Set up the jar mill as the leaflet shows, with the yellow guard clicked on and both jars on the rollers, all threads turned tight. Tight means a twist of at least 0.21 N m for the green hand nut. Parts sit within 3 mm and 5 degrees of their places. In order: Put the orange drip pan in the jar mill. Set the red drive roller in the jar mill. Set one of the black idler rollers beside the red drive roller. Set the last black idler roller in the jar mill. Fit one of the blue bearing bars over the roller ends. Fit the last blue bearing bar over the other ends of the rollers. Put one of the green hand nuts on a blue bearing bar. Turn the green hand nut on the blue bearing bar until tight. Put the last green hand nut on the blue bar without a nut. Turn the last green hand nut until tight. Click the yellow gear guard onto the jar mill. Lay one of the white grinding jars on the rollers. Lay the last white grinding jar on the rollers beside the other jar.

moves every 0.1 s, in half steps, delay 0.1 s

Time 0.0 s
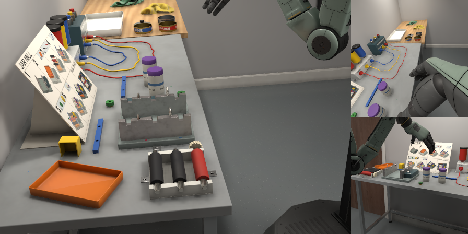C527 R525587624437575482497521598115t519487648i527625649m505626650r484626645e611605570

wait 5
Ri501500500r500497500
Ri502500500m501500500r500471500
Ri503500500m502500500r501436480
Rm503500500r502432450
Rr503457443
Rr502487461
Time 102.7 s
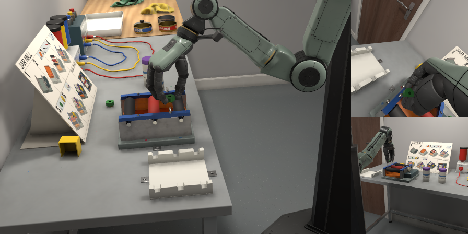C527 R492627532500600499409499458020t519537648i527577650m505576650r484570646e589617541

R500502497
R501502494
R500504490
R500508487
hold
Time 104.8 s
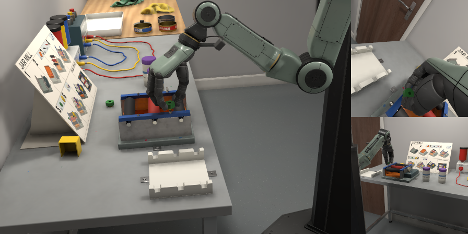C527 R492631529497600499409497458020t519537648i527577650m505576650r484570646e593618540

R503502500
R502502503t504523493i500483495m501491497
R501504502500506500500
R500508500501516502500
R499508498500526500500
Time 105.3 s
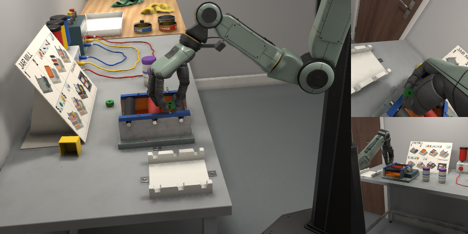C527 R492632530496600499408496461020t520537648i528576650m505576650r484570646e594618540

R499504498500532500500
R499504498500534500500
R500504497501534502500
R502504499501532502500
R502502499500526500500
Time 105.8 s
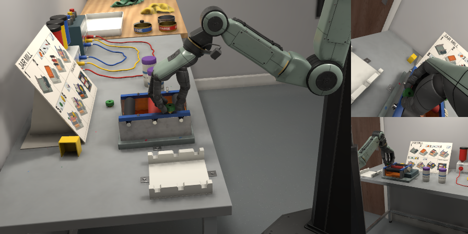C527 R491634529496600501400496491020t519537648i528576650m505576650r484570646e598619538

hold
hold
R502502499500500500500
hold
hold
R500500500t503517495i499487496m500493497
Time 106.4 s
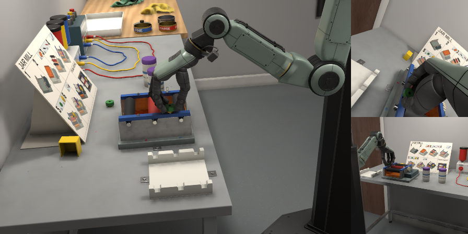C527 R491634529496600501400496500020t519537648i528576650m505576650r484570646e599619537

Rt501506499i499496499m500498499
R502500499t500499500i500501500m500501500
Rr500501500
Rr500502500
Rt500499500i500500499m500501500r500502500
Rt500497500i500502500m500503500r500504500
Rt501493500i500506500m500507500r500508500
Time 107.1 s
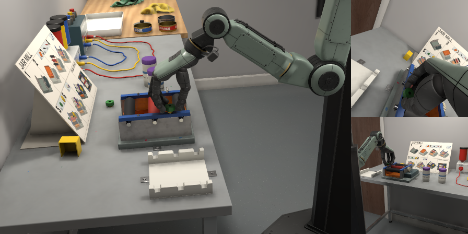C527 R492634529496600501400496500024t519535649i528579650m505578651r484572646e599619537

R510498510500500497500t501492500i499509500m501509499r500513500
R524498524499500493500i499505499m500505499r500511500
R524498537498500494500
R513500549i499495499
R495502542i499491499
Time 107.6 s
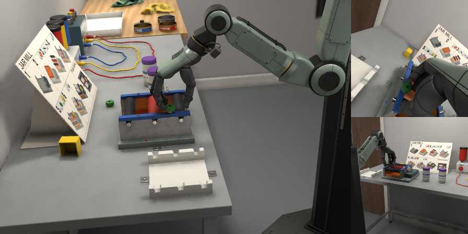C527 R495633534499600500400499500044t520527649i528593650m505586650r484586646e600619538

R473500521
R459500497i500499500
R456500476
R468500459i500501500
R488500449500500500500
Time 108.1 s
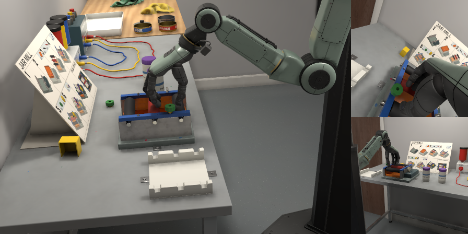C527 R488634537500600500400500500040t520526649i527585650m505586650r484586646e593618539

R500498444t501501500
R500498439t507505500
R507500438t508510499
R522502444t504507499
R539500462t500501500
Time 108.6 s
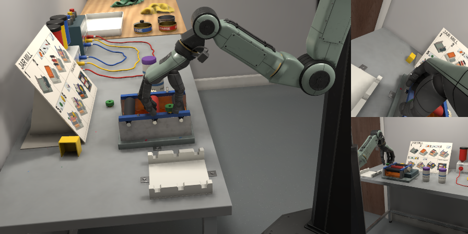C527 R487633522500600501400500500041t520526649i527585650m505586650r484586646e592618535

R548498483
R536500507
R515500532
R501502550
R500502558r498492499
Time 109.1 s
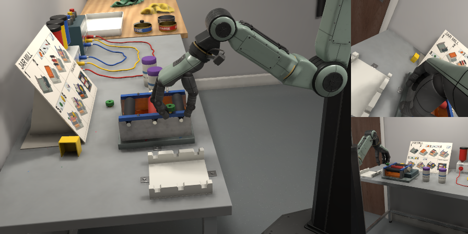C527 R496633519499600500400499499040t520527649i527585650m505586650r485593646e600619536

R505500558r499490498
R507502558m500494499r500493499
R506502553m500490498r500499500
R506502556i499492500m500492499r500502500
R493500546i499488499m500499500
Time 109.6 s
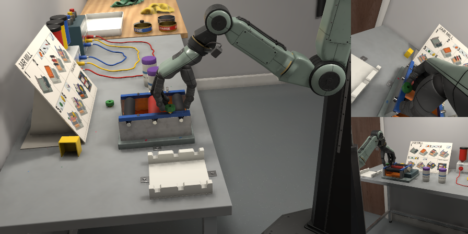C527 R495633533499600500400499499044t520527649i528595650m505586650r484584645e600619538

R473498524i500492499r500502500
R459500497i500499499m500502500
R455502475i500502500
R466500460m500501500
R489498450
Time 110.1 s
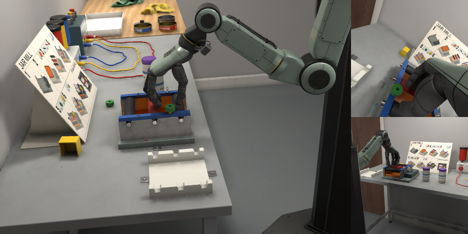C527 R488634537500600500400500500039t520527649i527584649m505585649r483586645e593618539

R500498444
R499500437
R506500437t508509500
R522502444t504508499
R539500462t501502500
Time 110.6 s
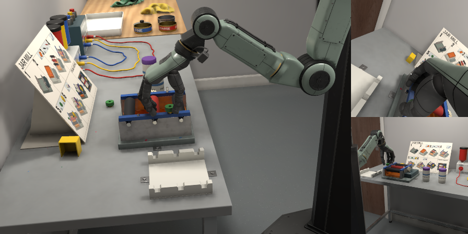C527 R487633522500600501400500500041t520526649i527585650m505586650r483586645e592618535

R548498483t499499500
R537500509
R515500532
R503502549r500497500
R503502559r499492499
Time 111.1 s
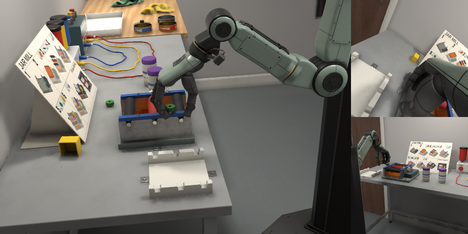C527 R496633519499600500400499499040t520527649i527585650m505586650r485593646e600619536

R505502558r499490499
R507502558m499493499r500492499
R505502555m499490498r500499500
R505502558m500492498r500502500
R493502546i499488499m500499500
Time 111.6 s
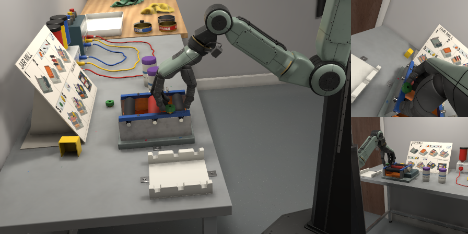C527 R495633533499600500400499499045t520527649i528595651m505586650r484583645e600619538

R475500523
R459498497i500499500m500502501
R455500475i500502500
R466500460
R486500450
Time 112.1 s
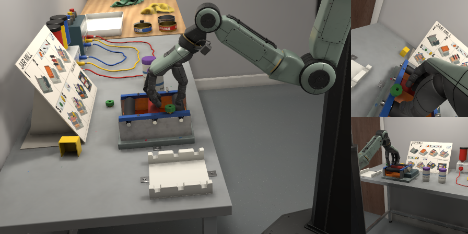C527 R488634537500600500400500500039t520527649i527584650m505585650r483586645e593618539

R500498444
R502498438t508505500
R507500438t509510500
R522502444
R539500462t500501500
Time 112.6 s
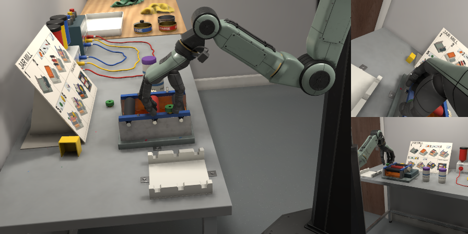C527 R487633522500600501400500500040t520526649i527585650m505585650r483586645e592618535

R548498483
R536500507t498499500
R515500532
R501502550
R502504557r499494500
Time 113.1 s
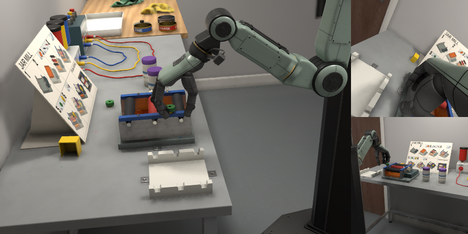C527 R496633519499600500400499499039t520527649i527585650m505585650r485592646e600619536

R505504558r499492499
R507504558r500494500
R505502555m500490497r500499500
R505502558i499492500m500492498r500501500
R493502546i499488499m500499500r500502500
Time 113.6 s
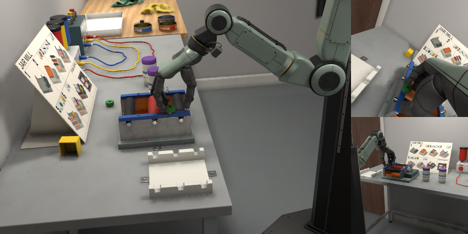C527 R495633533499600500400499499044t519527649i528595651m505586650r483584645e600619538

R475500523
R469500506i500499500m500502501
Ri500502500
Rm500501500
hold
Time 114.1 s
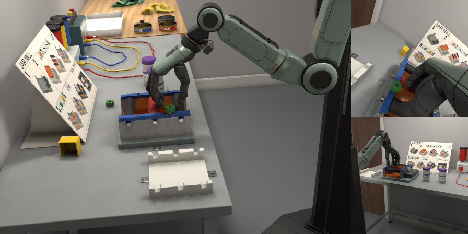C527 R491634539500600500400500500039t519527649i527584650m505585650r483586645e596619539

hold
hold
R479502483
R464502467
R474502454
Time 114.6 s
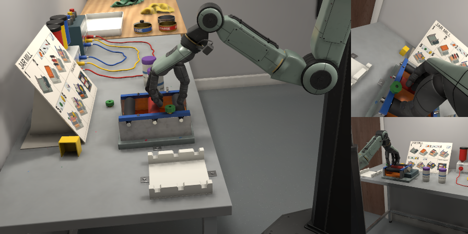C527 R489634538500600500400500500039t519527649i527585650m505586650r483586645e594618539

R491500446
R500500442t504501500
R502500438498502501500t510507500
R512500437t509512499
R528502448t503505500
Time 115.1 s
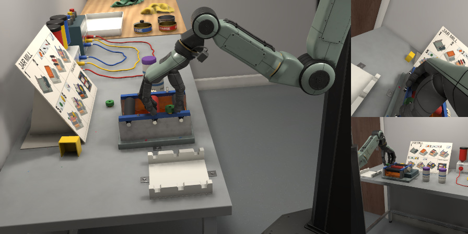C527 R487634524500600500400500500043t518523649i527585650m505586650r483586645e592618536

R543500471t499500500
R545496493
R529500518
R508502539
R502504554
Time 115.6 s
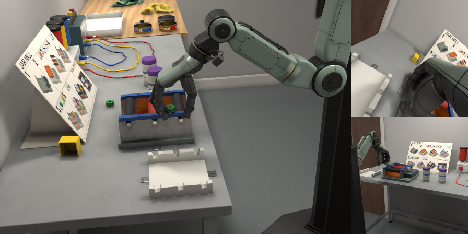C527 R495633518499600500400499500040t520527649i527585650m505586650r484590646e599619535

R503504559r499492499
R505502558r500491499
R506502556m500492498r500497500
R506502556m500491498r500501500
R502502554i498491499m500496499
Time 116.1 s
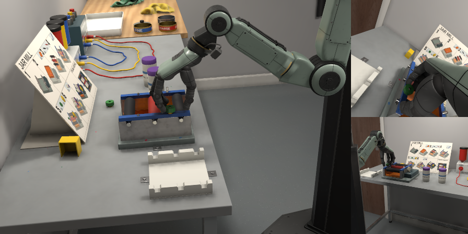C527 R495634531499600499400499500045t520527649i529593651m505587650r484584645e600619538

R486500537i499490499m500500501
R466500512i500497499m500502500
R456500486i500501500
R458500469m500501500
R475500456
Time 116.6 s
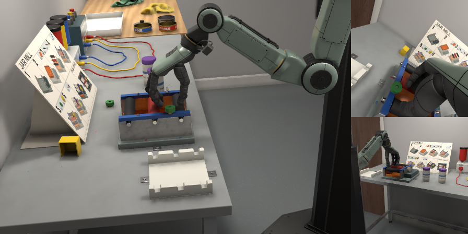C527 R489634538500600500400500501039t520527649i527584649m505586649r484586645e594618539

R493498449
R500498442
R501500436t509507500
R512500437t509511500
R529502449t503505500
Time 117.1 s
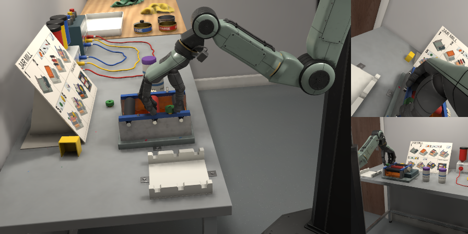C527 R487634524500600500400500501043t518523649i527586650m505586650r484586645e592618536

R543500471t499501500
R545498493t498499500
R528500519
R508502539t499499500
R501504553
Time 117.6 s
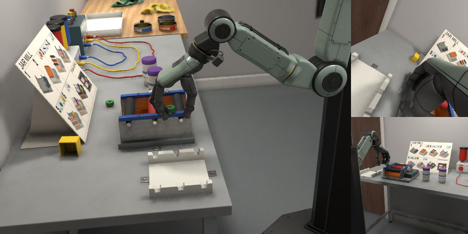C527 R495633518499600500400499500039t520527649i527586650m505586650r484589646e599619535

R500504556r499493499
R491504543500500497500r500492499
R479504529502494499500m499493498
R478502514500474500500m500493498r500500501
R487502506500452500500m500498500r500502500
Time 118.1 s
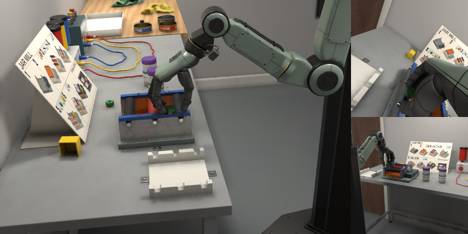C527 R493634529500600500400500497040t520527649i527586650m505587650r484585645e597619537

R494500502500438500500
R498498501500436500500
R501498502498452501500m500501500
R500500500497468500500
R500500500499484498500
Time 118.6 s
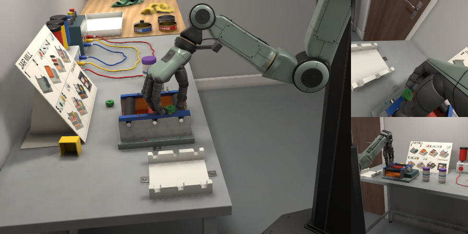C527 R491634530500600500414500449039t519527649i527586650m505585650r484587645e590617541

hold
hold
hold
Rt500504500i500497500m500497500r500497500
R502500499501500502500t500507500i500494500m500493500r500494500
R502502499t500510500i500491500m500490500r500491500
